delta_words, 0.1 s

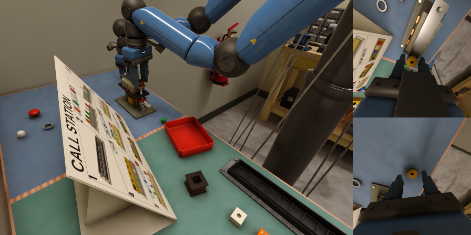R -220 395 835, -1 100 0, 32 0 95, 50. L -120 300 621, 0 100 0, 56 0 83, 38. Base. Camera 440, 3 60 80, 100 -5 0

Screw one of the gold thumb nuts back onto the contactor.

R right 0 L right 0 ccw 27 B500500500
